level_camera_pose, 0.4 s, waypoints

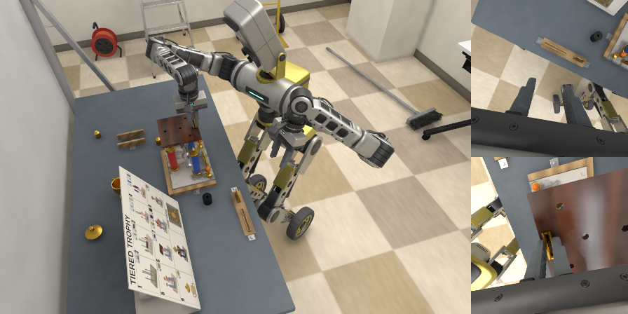R -187 871 995, 0 100 0, -96 0 -27, 12. L 104 813 747, -26 95 -14, -48 0 88, 42. Base. Camera 1106, -3 73 68, 100 4 0
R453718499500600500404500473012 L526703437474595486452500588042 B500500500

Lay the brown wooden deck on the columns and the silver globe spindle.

R454720498500600500404500473000
